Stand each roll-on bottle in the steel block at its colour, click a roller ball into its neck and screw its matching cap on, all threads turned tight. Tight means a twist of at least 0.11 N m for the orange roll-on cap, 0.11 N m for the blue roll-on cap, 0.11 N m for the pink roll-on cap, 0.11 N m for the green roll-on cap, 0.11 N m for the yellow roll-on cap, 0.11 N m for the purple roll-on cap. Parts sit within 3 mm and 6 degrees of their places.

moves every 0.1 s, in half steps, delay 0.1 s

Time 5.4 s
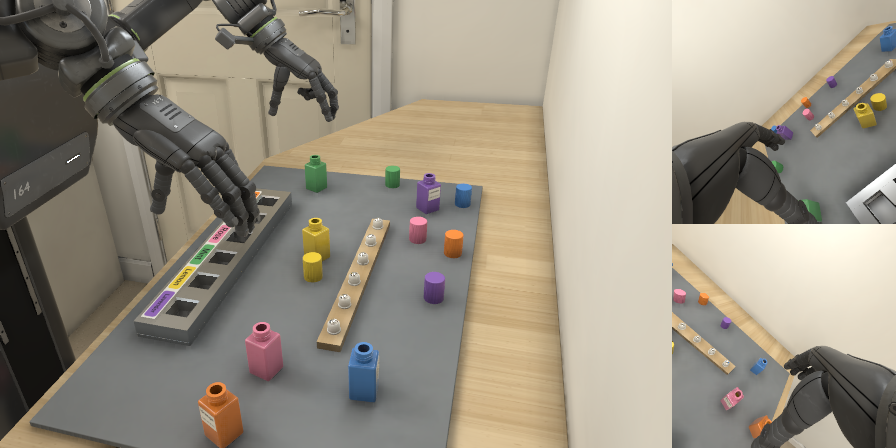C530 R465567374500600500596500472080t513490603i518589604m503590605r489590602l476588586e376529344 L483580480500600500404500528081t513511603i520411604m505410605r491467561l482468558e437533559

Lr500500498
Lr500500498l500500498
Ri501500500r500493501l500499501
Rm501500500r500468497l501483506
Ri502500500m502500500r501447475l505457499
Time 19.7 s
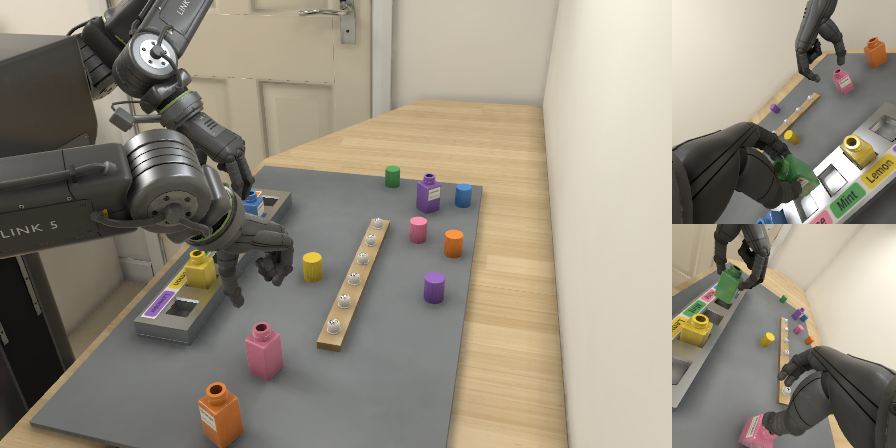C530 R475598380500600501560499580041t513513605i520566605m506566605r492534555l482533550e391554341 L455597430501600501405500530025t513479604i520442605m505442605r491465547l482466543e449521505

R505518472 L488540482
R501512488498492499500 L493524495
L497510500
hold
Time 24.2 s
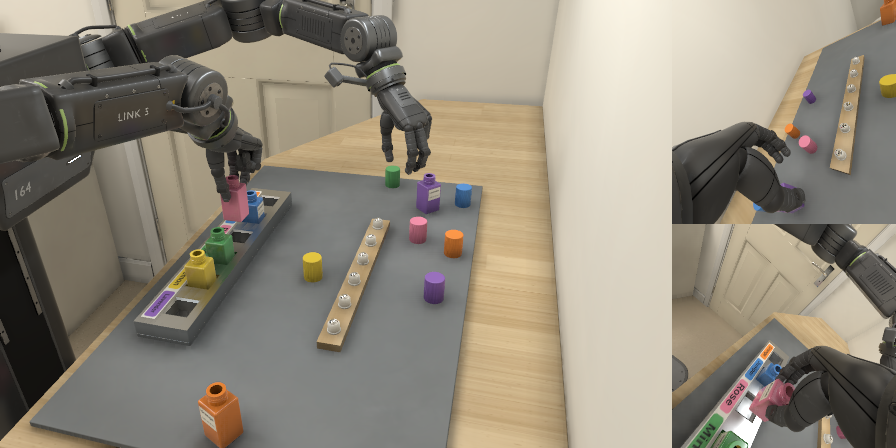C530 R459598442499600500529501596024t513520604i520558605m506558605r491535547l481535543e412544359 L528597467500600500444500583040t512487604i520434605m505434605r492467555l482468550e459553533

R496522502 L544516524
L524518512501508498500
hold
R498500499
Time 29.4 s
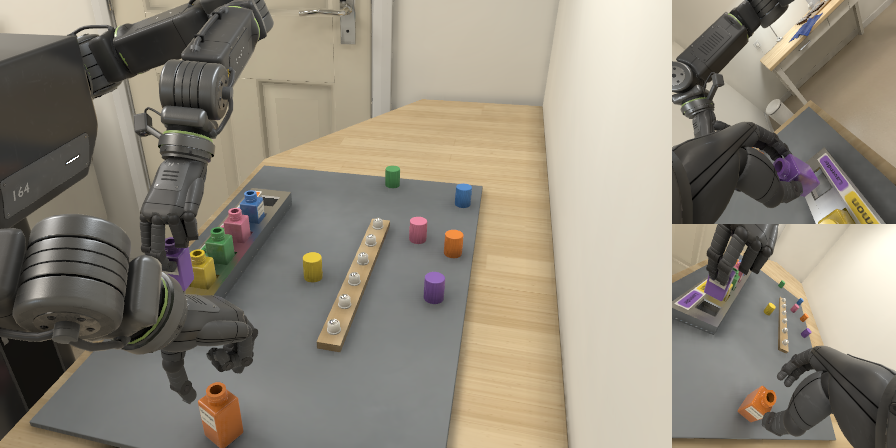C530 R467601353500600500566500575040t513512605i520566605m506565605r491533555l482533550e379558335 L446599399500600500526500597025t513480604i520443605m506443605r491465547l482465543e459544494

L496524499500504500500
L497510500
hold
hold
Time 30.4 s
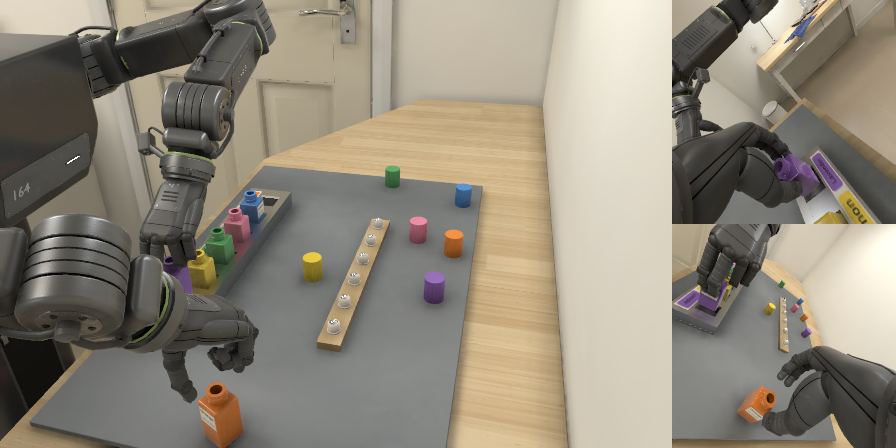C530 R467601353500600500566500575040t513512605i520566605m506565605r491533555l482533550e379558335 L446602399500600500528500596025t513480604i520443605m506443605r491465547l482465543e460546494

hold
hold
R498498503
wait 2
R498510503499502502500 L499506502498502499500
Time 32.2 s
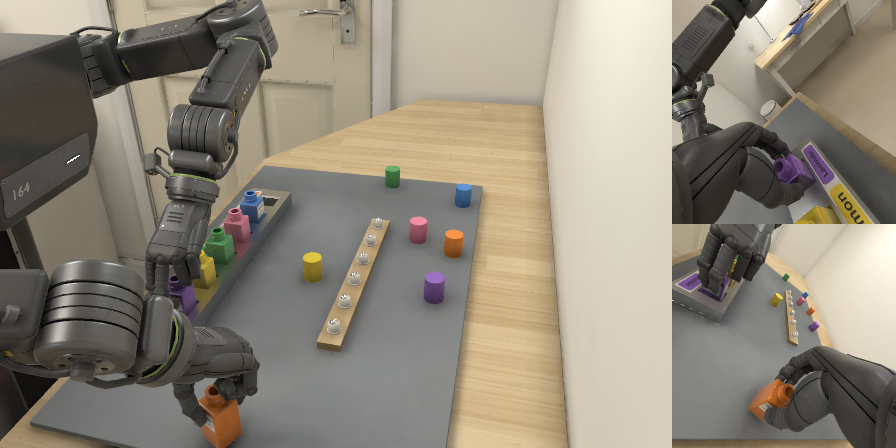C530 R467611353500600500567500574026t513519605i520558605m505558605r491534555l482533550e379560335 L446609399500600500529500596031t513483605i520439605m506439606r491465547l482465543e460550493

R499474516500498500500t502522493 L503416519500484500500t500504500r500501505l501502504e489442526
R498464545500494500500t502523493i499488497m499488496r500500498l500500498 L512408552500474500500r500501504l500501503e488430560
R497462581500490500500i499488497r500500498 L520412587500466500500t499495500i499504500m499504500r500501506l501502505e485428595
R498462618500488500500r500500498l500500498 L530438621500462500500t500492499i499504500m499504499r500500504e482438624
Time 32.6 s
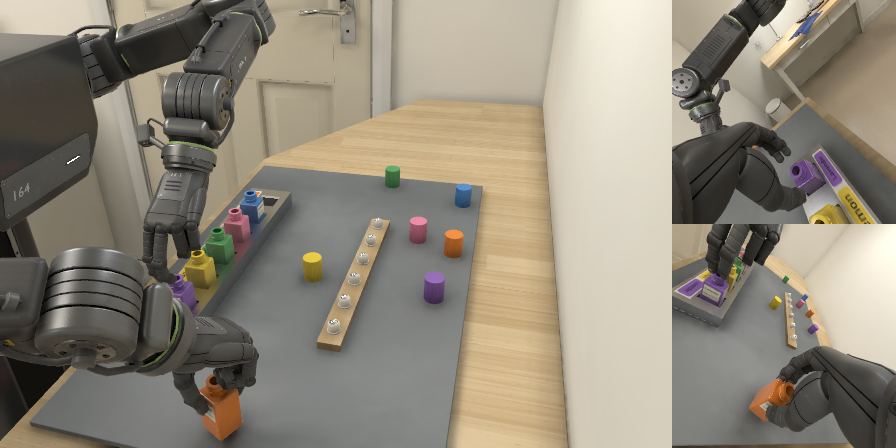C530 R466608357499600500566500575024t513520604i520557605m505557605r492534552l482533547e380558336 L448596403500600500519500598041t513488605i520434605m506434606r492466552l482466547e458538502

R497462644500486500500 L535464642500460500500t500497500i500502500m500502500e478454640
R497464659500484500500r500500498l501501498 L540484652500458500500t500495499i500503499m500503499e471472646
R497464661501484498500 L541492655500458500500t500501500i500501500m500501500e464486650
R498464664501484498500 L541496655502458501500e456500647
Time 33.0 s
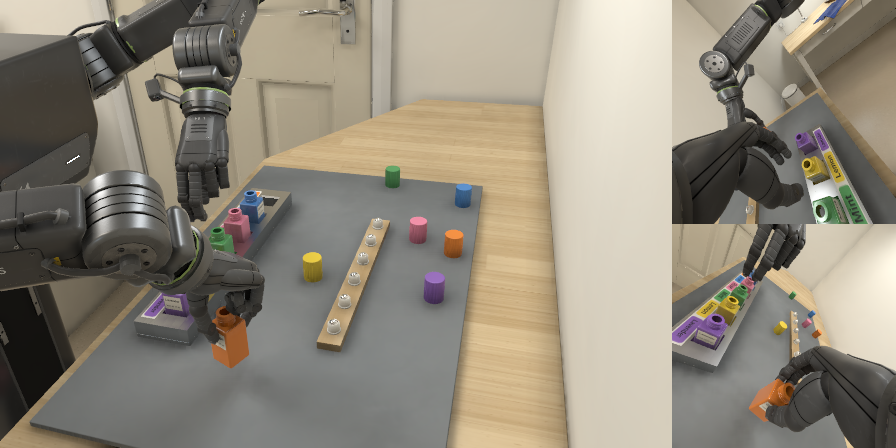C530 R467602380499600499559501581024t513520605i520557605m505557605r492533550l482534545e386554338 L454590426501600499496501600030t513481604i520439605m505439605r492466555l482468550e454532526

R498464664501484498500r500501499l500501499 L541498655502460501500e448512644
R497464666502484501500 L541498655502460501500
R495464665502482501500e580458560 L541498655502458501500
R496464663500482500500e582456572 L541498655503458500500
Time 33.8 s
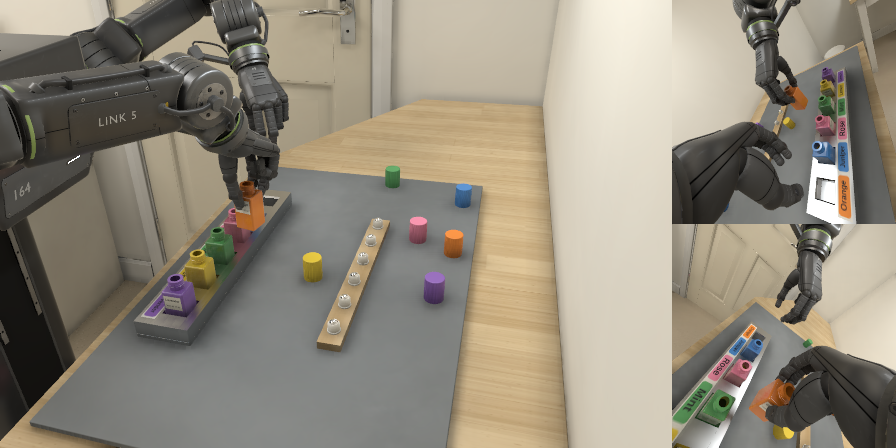C530 R467590435500600499543501590024t513520605i520557605m505557605r492535547l482535543e411540360 L469589477501600499450501587032t513483604i520439605m505439605r492466555l482468550e430547571

R497482661503484500500e572480614 L535500634502464501500
R496510649501484498500e565496609 L530502614503470500500
R497540627501484498500e558516599 L524504592503474500500
R496566590501486498500e546530574 L514512561504482501500
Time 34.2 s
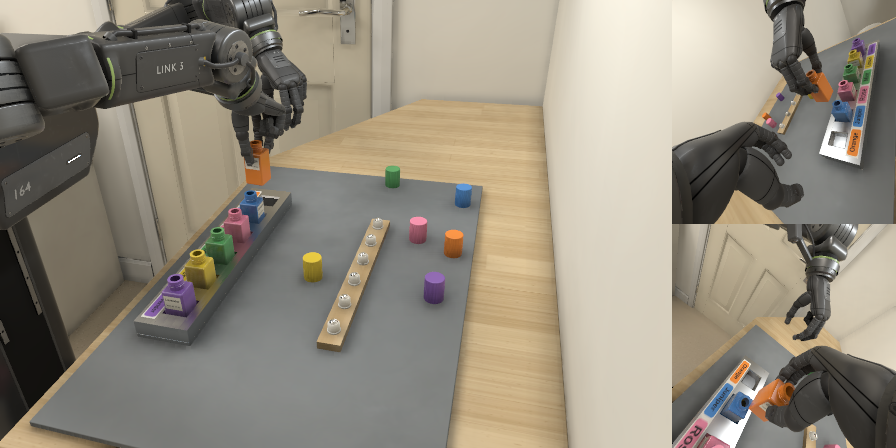C530 R467589462499600499534501594024t513520605i520557605m505557605r492535547l482535543e423538379 L475589499501600498434502575032t513483604i520439605m505439605r492466555l482468550e419559580

R497574554503490500500 L508514535
R498564523501494498500 L502512514
R500546507501496498500
R499526502
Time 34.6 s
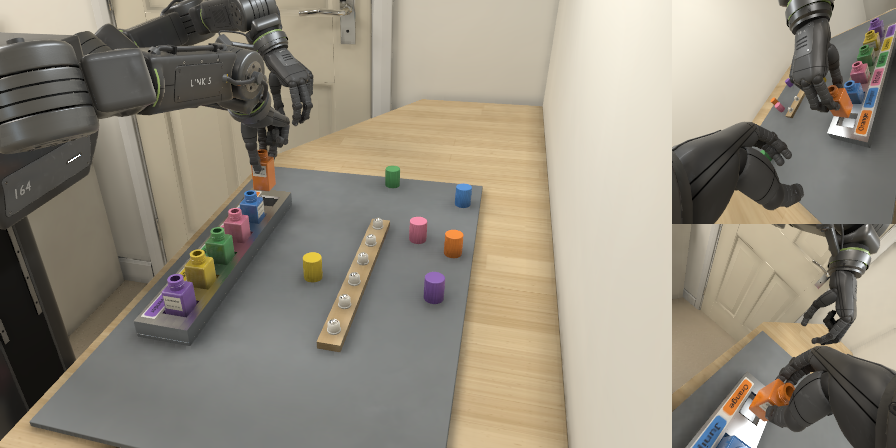C530 R467600471499600499528501596024t513520605i520557605m505557605r492535547l482535543e427543385 L477591505500600500429500571032t513483604i520439605m505439605r492466555l482468550e417562581

hold
hold
hold
hold
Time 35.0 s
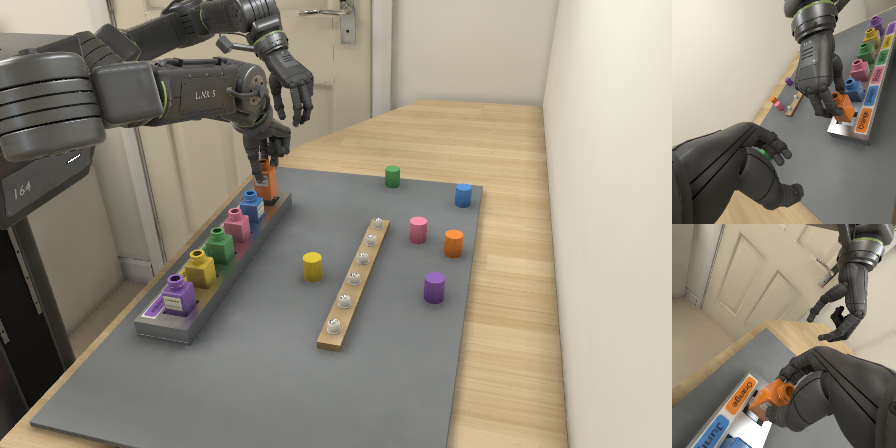C530 R467603471500600500528500596024t513520605i520557605m505557605r492535547l482535543e428544385 L477591505500600500429500571032t513483604i520439605m505439605r492466555l482468550e417562581

hold
R497498498
R496498495 L496498495
hold
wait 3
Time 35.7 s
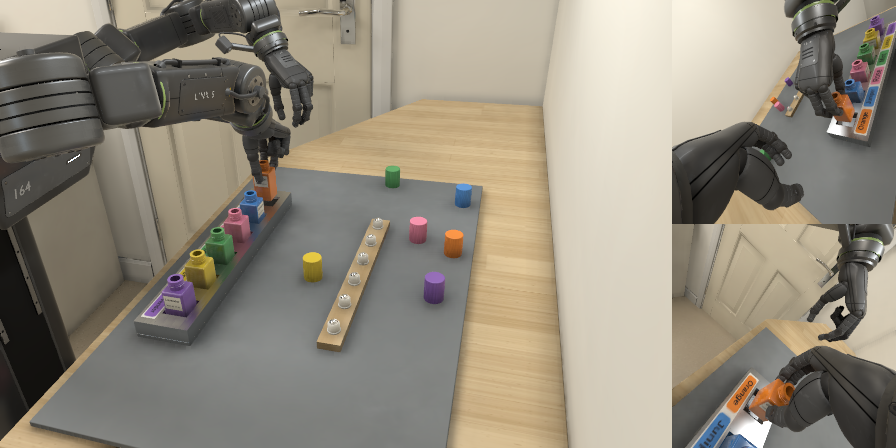C530 R467603471500600500528500596024t513520605i520557605m505557605r492535547l482535543e427544384 L476591505500600500429500571032t513483604i520439605m505439605r492466555l482468550e417562581

R498506499
R497514500502498501500
R497526500
R497532500
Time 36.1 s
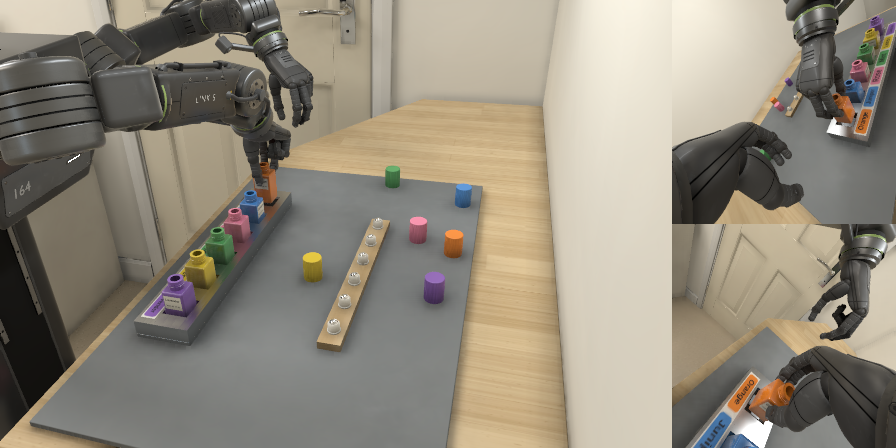C530 R467605471499600500527500596024t513520605i520557605m505557605r492535547l482535543e428546384 L476591505500600500429500571032t513483604i520439605m505439605r492466555l482468550e417562581

R498530499
R497524498t501518495i499492498m500491497r500501499
R497514498498498499500t500506499i500497499m500497499r500501500
Rt500499500i500501500m500501500r500499500
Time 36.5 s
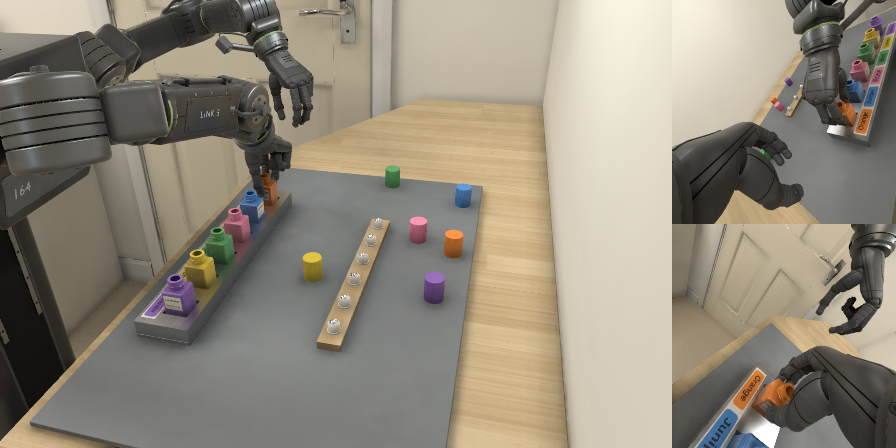C530 R467609471499600500527500596025t513519605i520558605m505557606r492536547l482535543e429548384 L476591505500600500429500571032t513483604i520439605m505439605r492466555l482468550e417562581

Rt500499500i500501500m500501500r500499500
R498498499500500500500t500498500i500502500m500502500 L500500497t500498500i500503500m500502500
R498488499t500498500i500502500m500502500e497490500 L505502489t500496500i500502500
R500472497501502498500t500495500i500505500m500505500r500500501l500500501 L513506478t500489498i500506499m500505499r500500498l500499499
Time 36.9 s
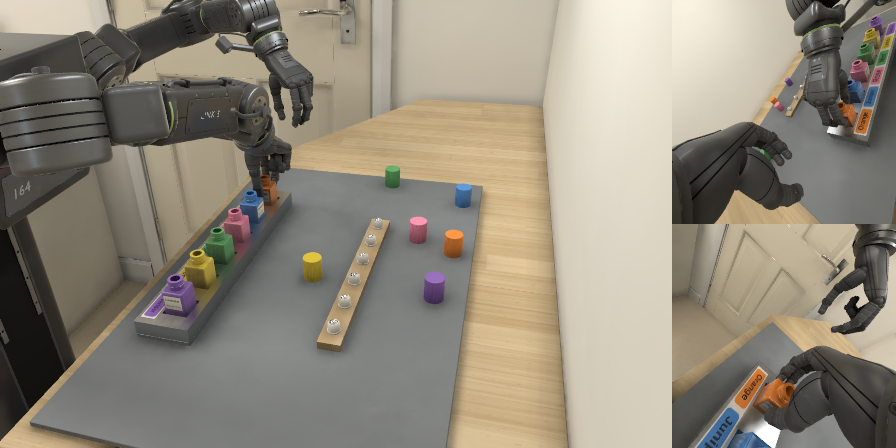C530 R467609471499600500526500596031t513517605i520561605m505560606r492535547l482535543e429548385 L477592504500600500429500571027t513480604i520441605m505441605r492466555l482468550e418561581

R501444491501512498500t500495500i500506500m500506500r500499503l500499501 L527512458t500498500i500502500m500501500r500500501l500499500
R507422483500522500500r499501504l500499503 L542518437t500502500i500499500r500500501
R523420460500530500500t500499500r500499505l501498504 L559526412r500500501e586440440
R540436435500536500500t500505500i500496500m500496500r500499506l501499506e470456469 L572532394498500499500i500499500e600440419
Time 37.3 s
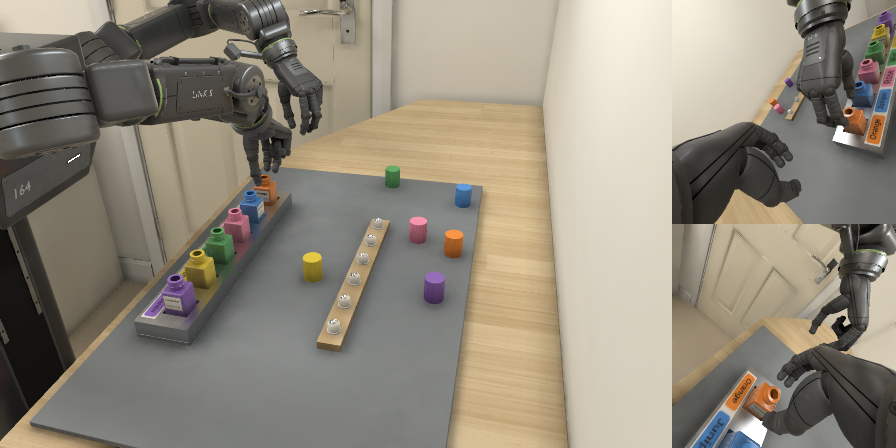C530 R468599469500600500536500593040t513513605i520566605m505566606r492535551l482534546e426541383 L483594496500600501429499571025t513479604i520441605m505441605r492466556l482467550e427553575

R558470406500542500500t500507500i500495500m500494500e471474458 L578536384e607448402
R570502386500548500500i500495500m500494500e473488455 L582536379498502499500e604456390
R577524376500550500500t500504499m500498499e478502455 L583538377
R579534372500552500500t501511498i499494499m500495498r500501498l500500499e481508460 L582538379
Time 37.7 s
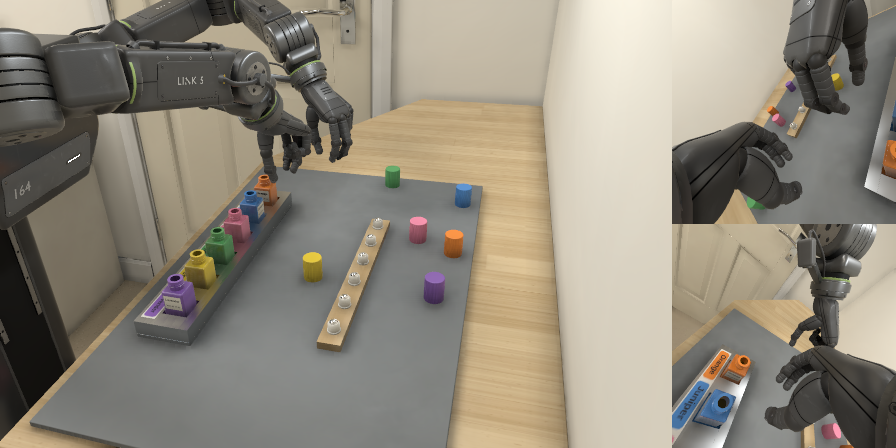C530 R479597452499600500559500581028t513519605i520560605m505559605r492533556l482533550e421538375 L497601476499600501430499571026t513480604i520441605m505441605r492466556l482467550e444545557

R580536371500552500500t500501500i500498500m500499500r500501500l500499500e487512466 L576534385
R579538372498552499500l500500501 L570530395498502496500
R576536377498550499500t499495501r500500501l500500501 L556528412
R569536387498546499500i500501500m500501500 L545528432
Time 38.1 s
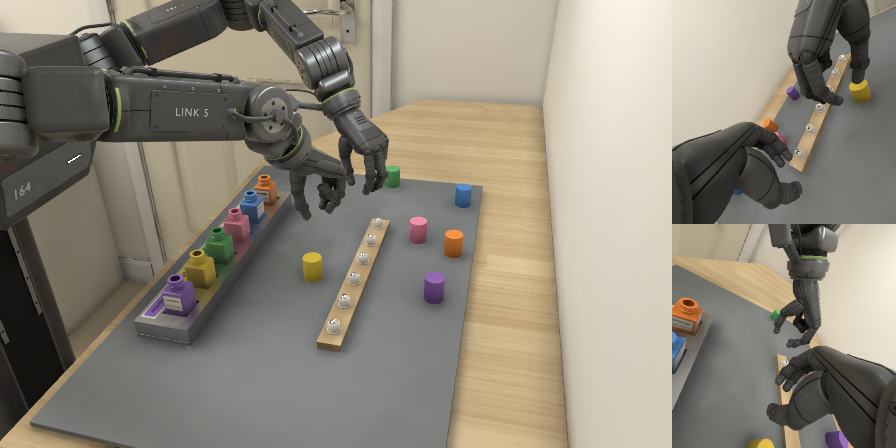C530 R493603430499600501580500560024t513521605i520558605m505558605r492534556l482533550e419540370 L509606458499600500430499572026t513480604i520441605m505441605r492466556l482467550e456545538

R559532405498540499500t500499500 L529526455
R545530424498532499500 L516522474
R529526452500522497500 L506514487
R516524474498514499500e507508507
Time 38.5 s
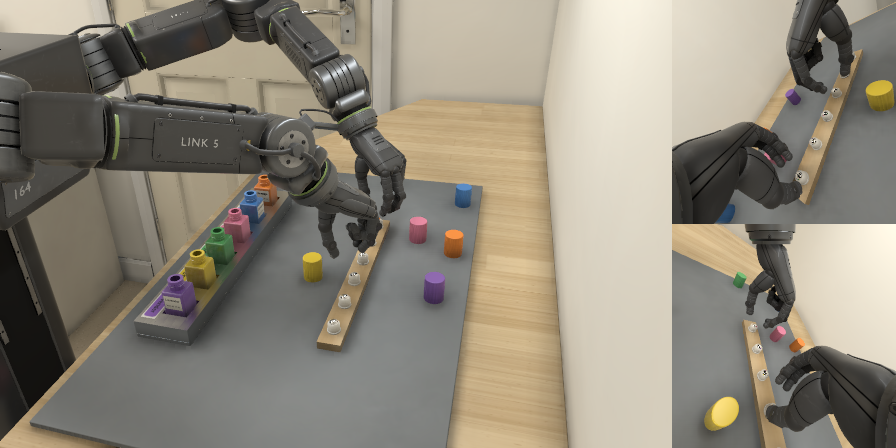C530 R502609416499600501591500542026t513520605i520559605m505559605r492534556l482533550e419543369 L514611452500600500431500572026t513480604i520441605m505441605r492466556l482467550e459548532

R505514489
L497498500
R498502499
hold
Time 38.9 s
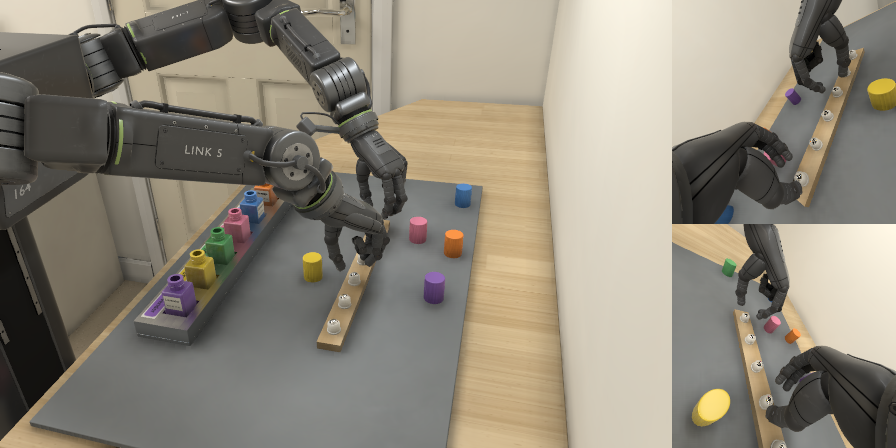C530 R503610415499600500592500540026t513520605i520559605m505559605r492534556l482533550e420543369 L514611452500600500431500572026t513480604i520441605m505441605r492466556l482467550e459548531

hold
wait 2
R498498503 L499498502
hold
hold
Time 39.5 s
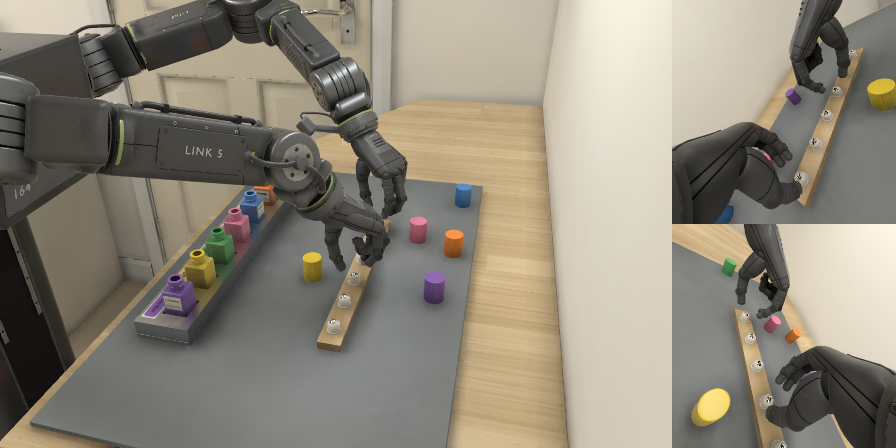C530 R503611415499600500592500540026t513520605i520559605m505559605r492534556l482533550e420543370 L514611452500600500431501572026t513480604i520441605m505441605r492466556l482467550e459548531

hold
hold
R497512500501500498500 L497512500
R497526500t500503500i500497500m500497500 L497524500t500498500i500502500m500502500
R497534500t500505500i500495500m500495500 L497534500t500496500i500505500m500504500
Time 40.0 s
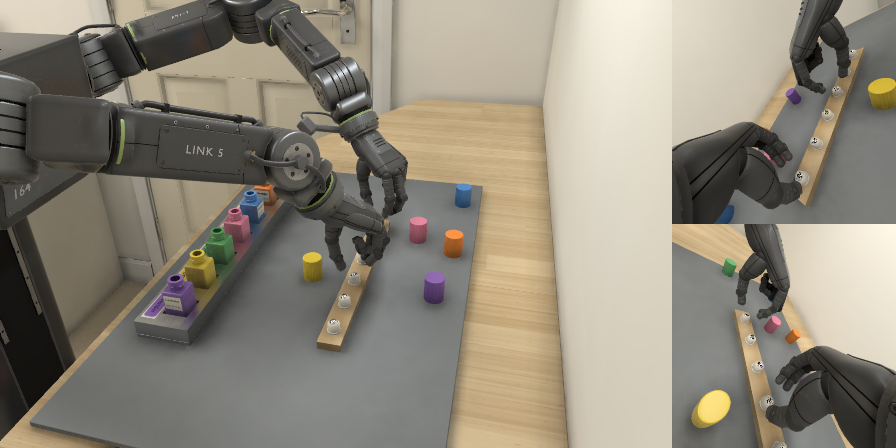C530 R503612415500600500592500540026t513520605i520559605m505559605r492534556l482533550e420544370 L514612453500600500431501572026t513480604i520442605m505441605r492466556l482467550e459549531

R497530500t500505500i500495500m500495500 L498532499m500504500
R496520499t500505500i500495500m500495500 L498522499t500497500i500505500m500504500
Rt500504500i500495500m500495500 Lt500497500i500505500m500504500
Rt500504500i500495500m500495500 Li500505500m500504500
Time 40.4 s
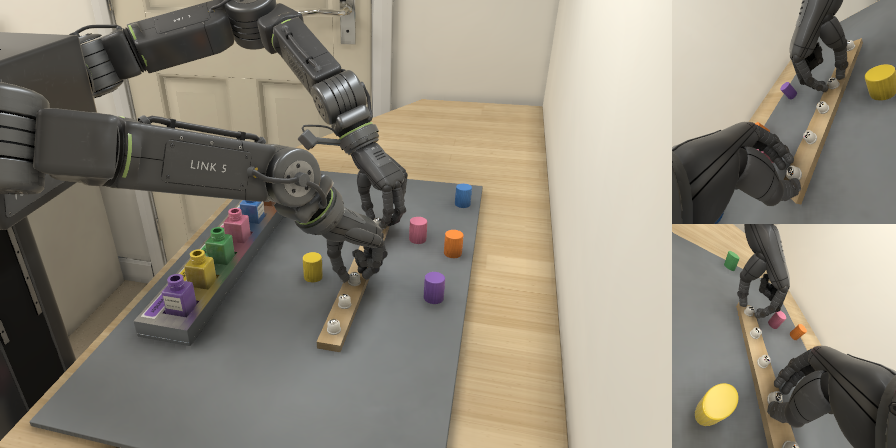C530 R503616415500600500592500540014t513526605i520552605m505552605r492534556l482533550e421546370 L514617452500600500431500572017t513476604i520447605m505446605r492466556l482467550e460551531

R497500500t500499500i500494500m500497500 Lt500497500i500505500m500505500
Ri500494500m500500499 Lt500501500i500502500m500505500
Rt500504499i500499499m500498499 Li500500499m500505500
Rt501510498i499499499m500496499r500500499l500500499 Lt500501500m500505500
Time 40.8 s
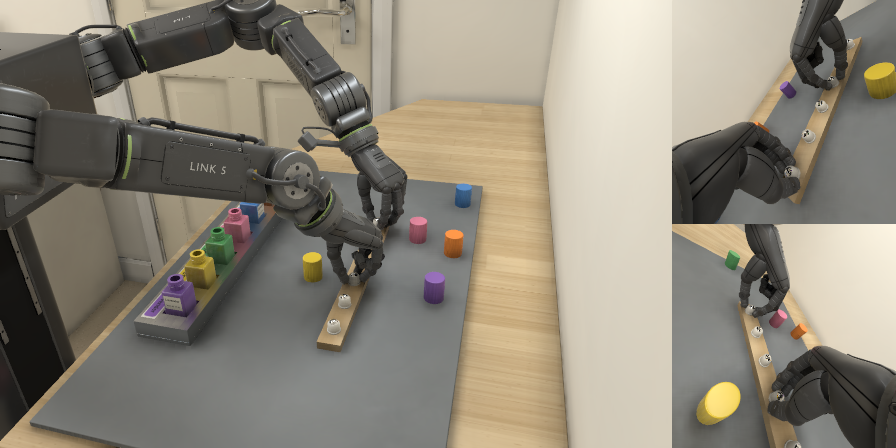C530 R503617415500600500592500540011t513525605i521547606m505550605r492534556l482533550e421546370 L514617452500600500431501572012t513476604i520451606m505452605r492466556l482467550e460551531

R498496499t501513497i499499499m500495499r500500497l500500498 L497496500t500495499i499504499m500501499
R497486500t501511497i499497499l501500498 L497486500t501490498i499506499m500502498r500500498l500500498
R494470501500498500500t501509497i499496498m499495497r500500498l501500498 L493470503500502500500t501488497m500503497
R479446505500492500500m499494497r500500498l501500498e484474491 L478446507500510500500t501491498m500503498r500500497e489476516
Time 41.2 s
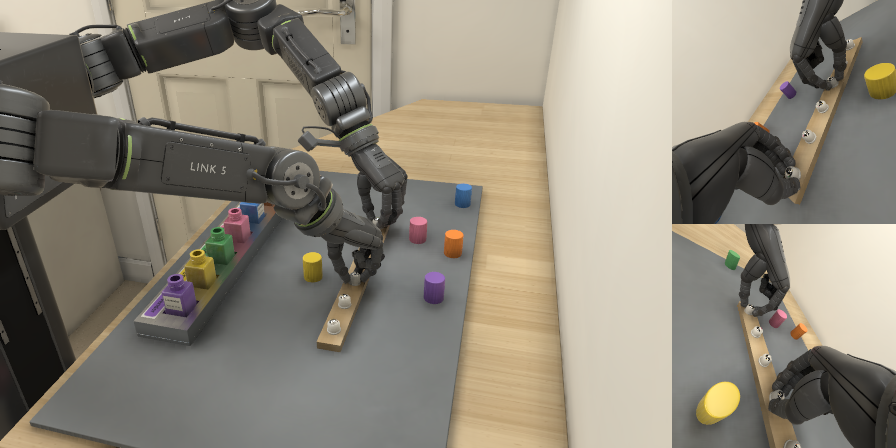C530 R503616415500600500592500540009t513528605i520548606m506551606r492534553l483533548e421545369 L514616452500600500431500572010t513474604i520452605m505452605r492466555l482467549e460550531

R454428510500486500500r500500498l500500498 L457428516500520500500t500492498l501500498e480470535
R419422519500480500500 L423420529500530500500i499506498r500500498e468472563
R387426529500476500500t500511497r500500498l500500498 L391426541500536500500t501491498m500504498r500500498l501500498e457478582
R364438534500472500500t500512496i499495498m500493497r500500498 L367436551500540500500t501490497i499506498m500505498r500500498l500500498e448488595
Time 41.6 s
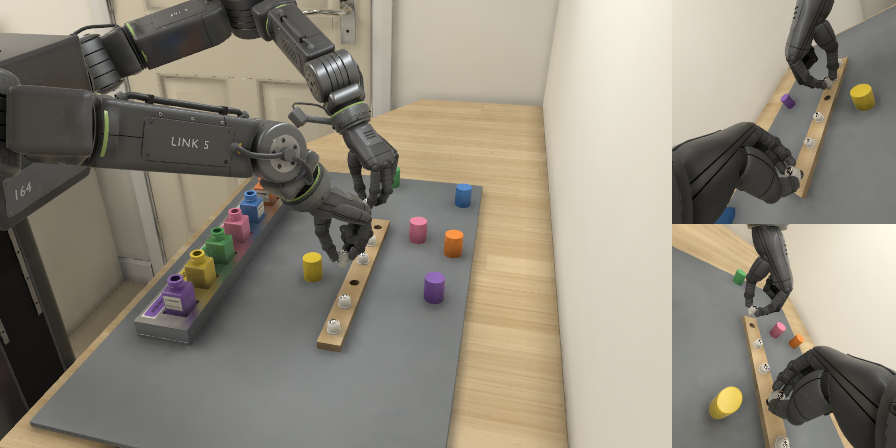C530 R492603418501600500587499549009t513528604i520548605m505550605r492534551l482533546e413537365 L504603457501600500442501581009t512474604i520452605m505452605r492466552l483467547e455545541

R350448537500472500500r500500498l500501498 L355448555502542501500t502489497i498507498r500500498e441496598
R350458537499472502500r500500498 L355458555502542501500r500500498l500500498e440506593
R358468535500474503500t501512496i499495499r499501498l500501499 L361466552500540503500r500499498e443514582
R376482531500476503500l500501499 L380482546500536503500l500499498e450520568
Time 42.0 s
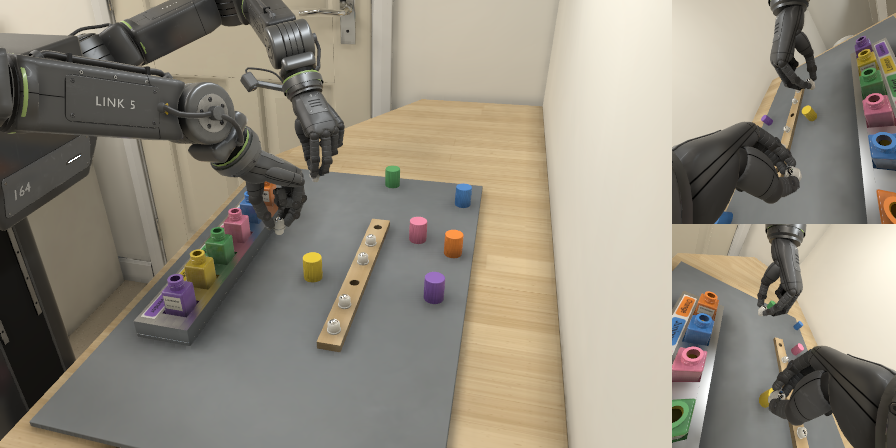C530 R471596423501600500579499561008t513528604i520548605m505550605r492534548l482534544e401528358 L483596465501600500459501591009t513474604i520452606m506452605r492467549l482467545e445545557

R400498525500482503500 L403496537500530503500e460520550
R433510516500486503500 L435510523500520503500
R462518510 L462516513502512501500i499507497r500499499l500499499
R482516505r500501499 L482514505
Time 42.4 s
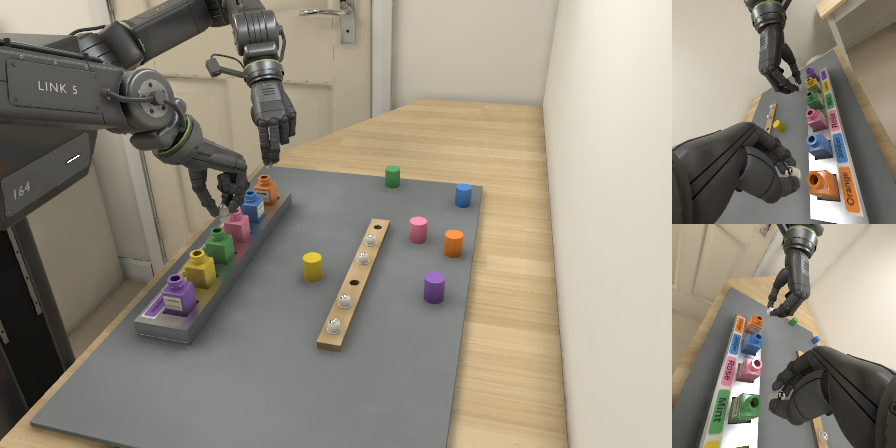C530 R455596428501600500572500569008t513528604i520548605m505550605r491535548l482535543e396527355 L467596471501600500475501597009t513474604i520452606m506452605r492465548l482465543e439548564

L492508501t501493498i499505498m499504498
Lr499499499
hold
Lm500503499r500499500l500500501
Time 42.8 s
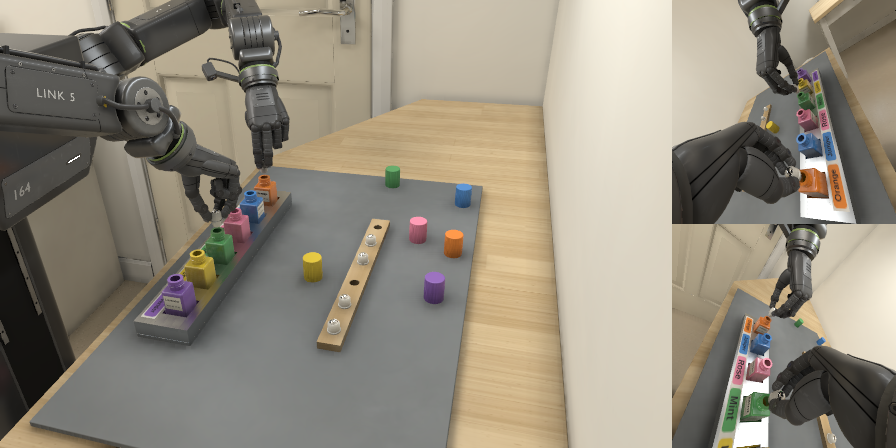C530 R454597428500600500572500569008t513528604i520548605m505550605r491536547l482535543e396527355 L467597471500600500476500597009t513474604i520452605m505453605r491464547l482465542e439549564

hold
R497502500 L498502499
R496508502 L497508498499500502500
R496514502 L497514498
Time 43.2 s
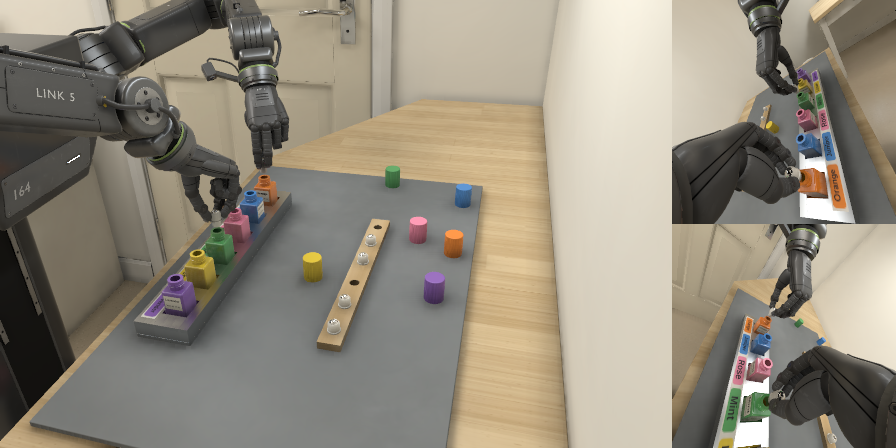C530 R454597428500600500572500569008t513528604i520548605m505550605r491536547l482535543e396527355 L467597471500600500476500597010t513474604i520452605m505453605r492464547l481465543e439549564

R496518502 L497518498
R497518500 L498518499
R497514500 L497514500
R497510500t500506498i499497499m500496498 L497510500t501496499i500503499m500501499
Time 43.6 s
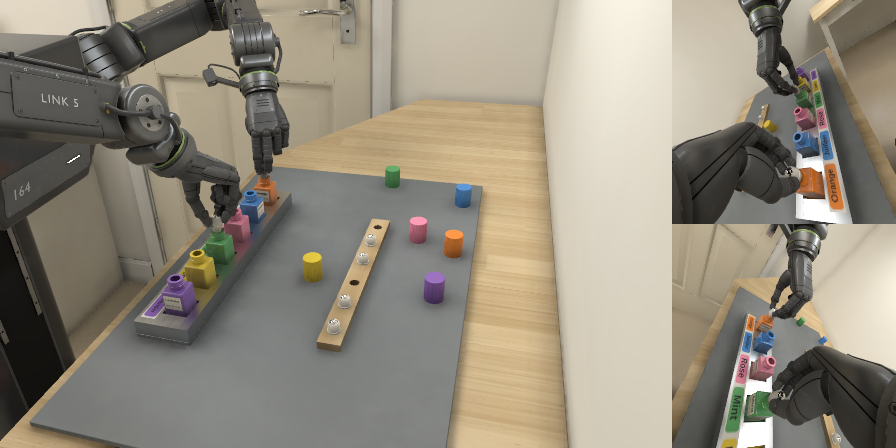C530 R454600428500600500572500569008t513528604i520548605m505550605r491536547l482535543e398528355 L467600471500600500476500597010t513474604i520452605m505453605r492464547l481465543e440550564

R497504500500498500500t499500500i500499500m500499500 L497504500500498500500t500501500i500501500m500501500
Rt500499500i500501500m500501500 Li500499500m500499500
Rt500499500i500502500m500502500 L498498499501500498500t500501500i500498500m500498500
R498494499t500499500i500503500m500503500 L498494499t500502500i500497500m500497500
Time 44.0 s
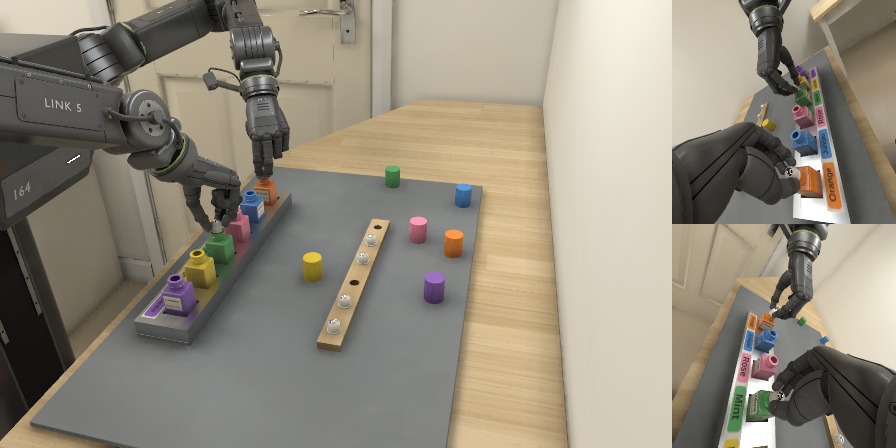C530 R454601428500600500572500570011t513526605i520549606m505551606r491536547l482535543e398528355 L467601471500600500475500597012t512476604i520451606m505452605r492464547l481465543e440550564

R498486499500502500500t500498500i500503500m500503500 L497486500t500503500i500497500m500497500
R498480499t500506500i500494500m500495500r500498509l500498507 L497480500t500494500i500506500m500505500r500503508l501502507
R498478499t500506500i500494500 L497478500t500494500i500506500m500505500
R498482499t500506500i500493500m500494500 L497482500t500494500i499507500m500505500
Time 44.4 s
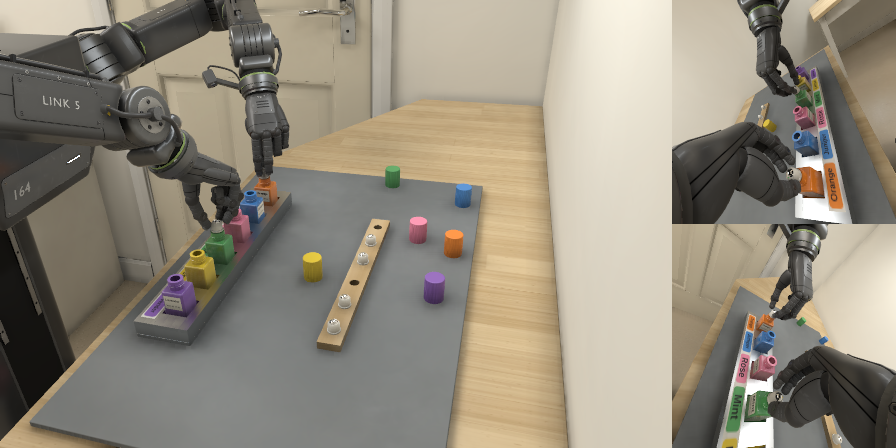C530 R454599428500600500572500569009t512527605i520548606m505551606r492534552l482533547e397528355 L467599471500600500476500597010t512475605i521452606m505452606r492466552l482466547e439550564

Rt500506500i500495500m500494500r500500502 Lt500495500i499505500m500505500r500500502
Rt500505500m500494500 Lt500495500
Rt500505500 Lt500495500
R498502499t501505498i499498499m500497498r500500499 L498502499t500495500
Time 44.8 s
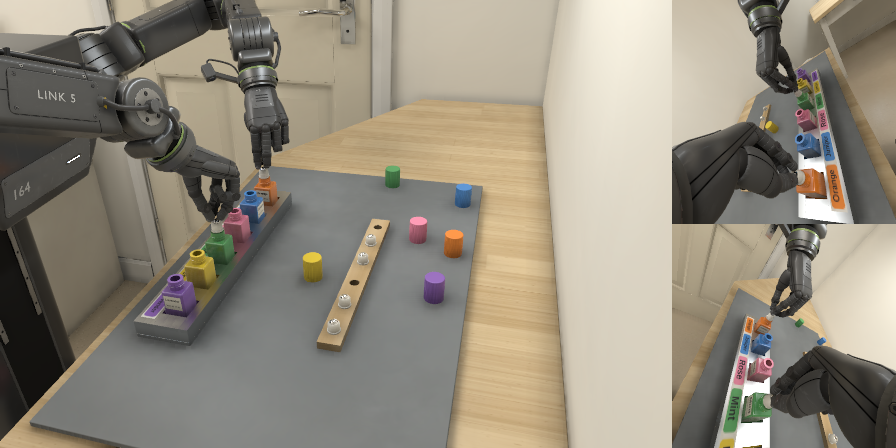C530 R454598428500600500572500569000t512534605i520541605m505543606r492534556l482533550e397528355 L466598471500600500476500597000t512468605i520458606m505457606r492467555l482467550e439549564

R498510499t501507498i499498499m500497498l501500499 L497510500t500498499i500501499m500501499
R498516499t500504499i500499500m500498499r500500498 L497516500t501494498i499503499m500504498r500500499l500500499
R497520500t501505499l500501498 L497520500t501490496i499505498m499506497r500500498l500500498
R497522500t501509497i499494498m499497499r500501498 L497522500t501488496i498506498m499506497r500500497
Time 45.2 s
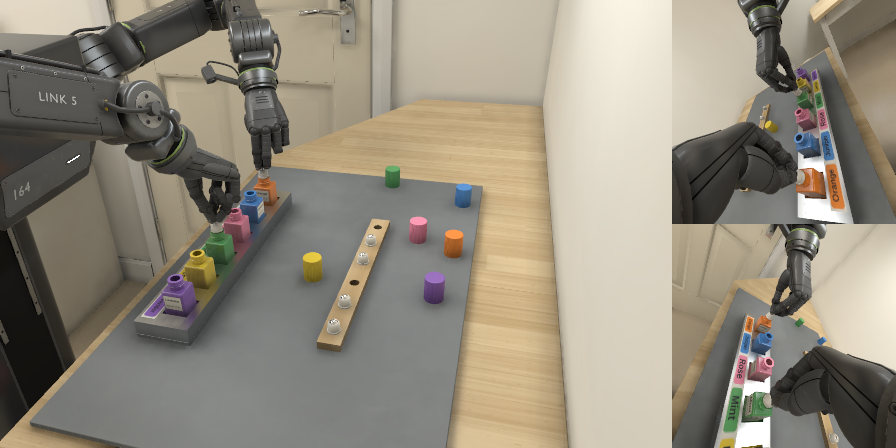C530 R454599428500600500572500569000t512534605i520540605m505541604r492534554l482533549e397528355 L467599471501600500476501597000t513466604i520459605m505459604r492467554l482467549e439550564

R497524500r500500498l500500498 L497524500t501491497i499504498m499504498l501500498
R500524500500500500500r500500498l500500498 L500524500t501493498i499505498m500503499r500500498l501500498
Rr500501498 Lt501494498i499505498r500500498l500500498
hold
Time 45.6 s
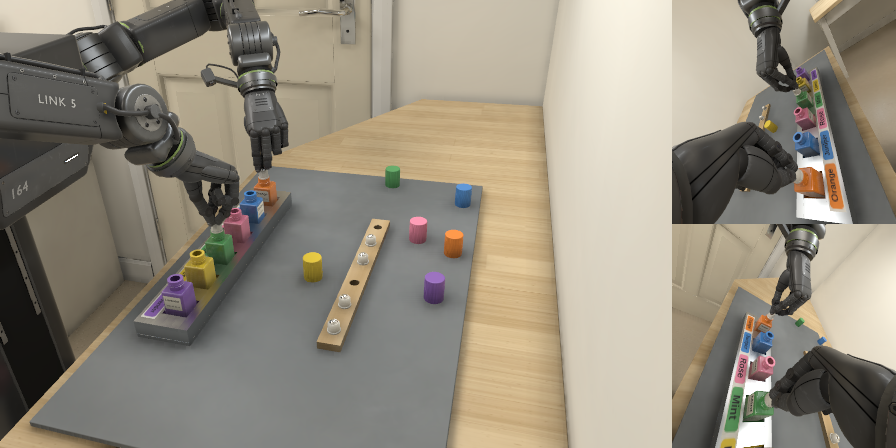C530 R454599428501600501572499569000t512533605i520537604m504539604r492534552l482533547e398528355 L466599471501600499475501597000t513466604i520459605m505461603r492467552l483467547e440550564

hold
hold
R498510499 L499508502r500499499l500499499
R500494500 L500494500
R505468496499502502500e489488502 L505466496500496503500e499482494
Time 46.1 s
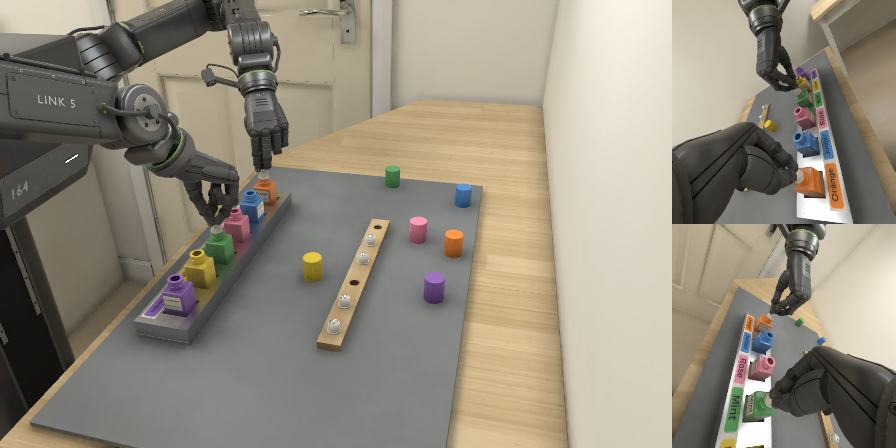C530 R454599428501600500572499569000t511534605i520537604m505540604r492535551l482533546e397529355 L467599471501600500476500597000t513466604i520459605m505461604r492466550l482466545e439550564

R516444491500508500500i499498499r500500499l501501499e484482501 L514442488500492503500i498504499m500502500e505468486
R538446477500512500500t502503499i500502501m501503500r500500501l501500500e492488501 L537446472500488500500t500499499i500498500m500497500r500500501l500500501e521462466
R561468462500516500500t501493500i501512502m501511501r500499503l501499502e509504501 L562470453500484500500t500508500i501490501m500488501r500500503l501502502e539466444
R591506446500520500500t501485500i501517501m501516500l500499503e529522503 L590508434500480500500t500514501i501483501m501482501l500501502e558476421
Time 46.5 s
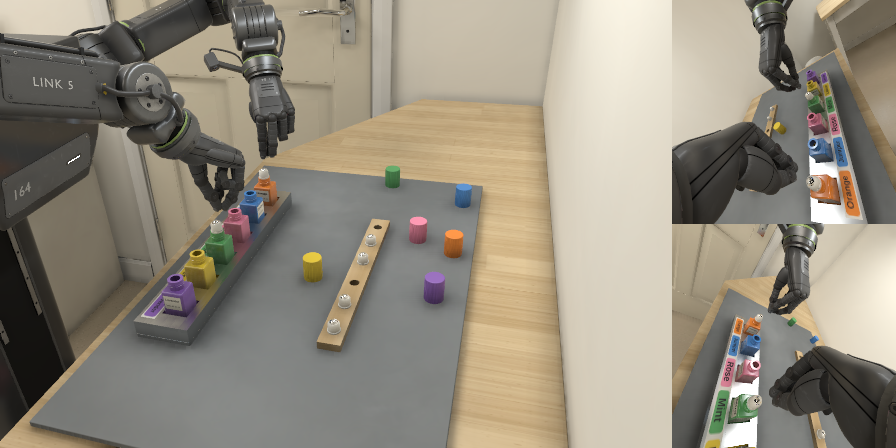C530 R460592425500600500576500565000t512534604i521542605m505545605r492535552l482533547e396527355 L472592467500600500470500595000t513467604i520457606m505456605r492466551l482466546e442545560

R613536435500524500500i500517500m500514500r500499503l500499502e545534509 L608536422500476500500t500513501i501482501m500485501e566486405
R622552429501526498500r500500502l500500502e554542513 L617552416500474497500i499490499m500492500r500500502l500500501e569498394
R622558429500526497500t500496500i499505500r500500502e558548518 L617558416500474497500i499496499l500500501e565508389
R616556432500524497500i499502500e557552520 L612556420500476497500l500500501e558516389
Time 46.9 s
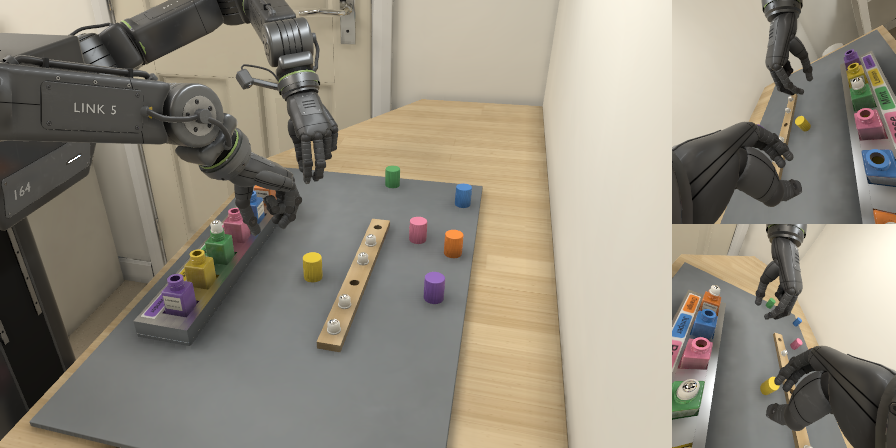C530 R479599414499600501584500554025t513521605i521558605m505559605r492534555l482533549e404533357 L491599454499600500457499590025t513479605i520442605m505442605r492466554l482467548e453544543

R607552438500522497500 L603552426500478497500r500500502l500500501
R591546446500520497500 L588546437500480497500l500500501
R573540458498516499500 L570540449498482496500l501500501
R547534474498512499500 L545534468
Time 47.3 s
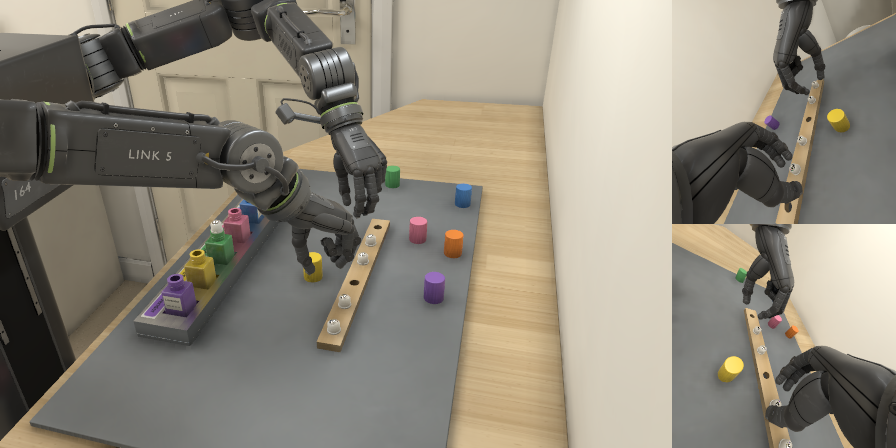C530 R496607404499600501590500544026t513520605i520559605m505559605r492534556l482533550e412542360 L507607442499600501447499585026t513480605i520441605m505441605r492466556l482467549e460548527

R524526487 L524528483
R508516496 L509518494500496497500
hold
hold
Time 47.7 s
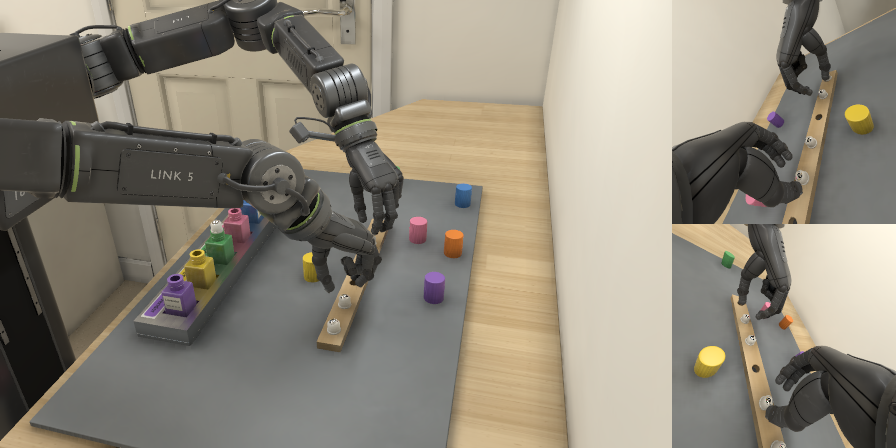C530 R499610402500600500591500541026t513520605i520559605m505559605r492534556l482533550e414544361 L510610440500600500444500583026t513480605i520441605m505441605r492466556l483467550e461550523

L497500500500500500500
hold
hold
R497500500
R497508500 L497506500
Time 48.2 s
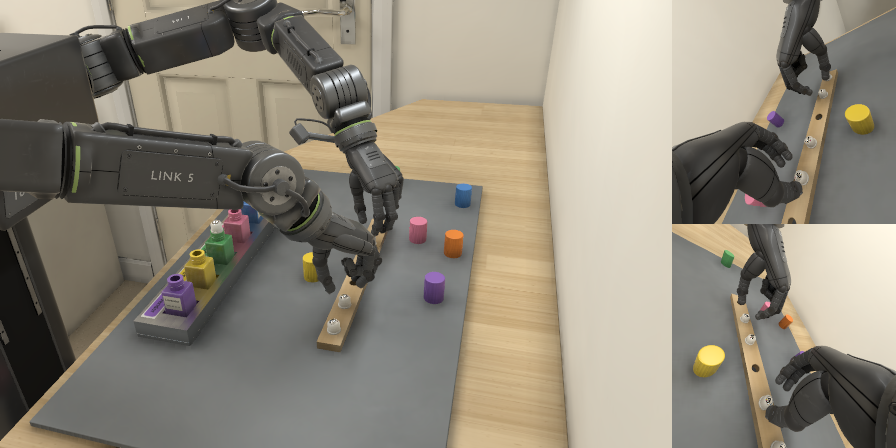C530 R499610402500600500591500541026t513520605i520559605m505559605r492534556l482533550e414544361 L510611440500600500444500583026t513480605i520441605m505441605r492466556l483467550e461550523

R497520500 L498520499
R497530500t500506500i500495500m500495500 L498530499t500494500i500505500m500505500
R497532500e508510506 L498534499e504512491
R497526500500500497500t500506500i500495500m500495500 L497526500t500494500i500505500m500506500
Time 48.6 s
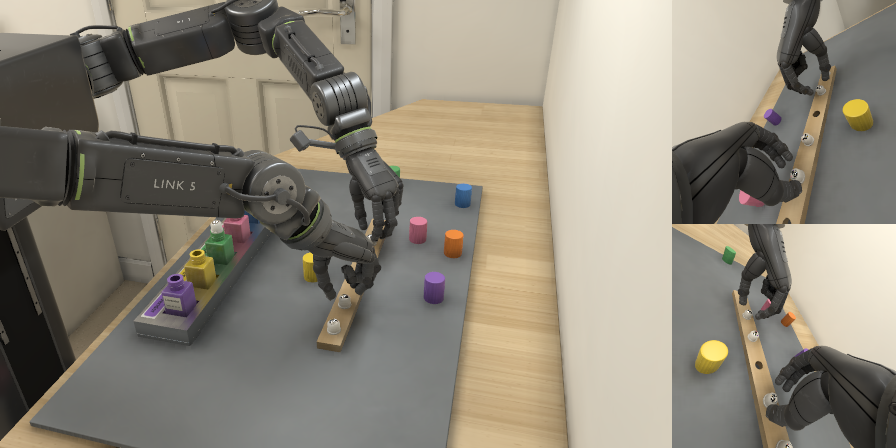C530 R499615402500600500591500541017t513525605i520555605m505555605r492534556l482533550e415546361 L510615440500600500444500583017t513475605i520445605m505446605r492466556l483467550e462552523

R497516500t500505500i500495500m500495500 Lt500495500i500505500m500506500
R497506500t500505500i500495500m500495500 Lt500495500i500505500m500506500
Rt499500500i500495500m500495500 Lt500499500i500505500m500506500
Rt500501500i500499500m500499500 Lt500500499i500506500m500500499
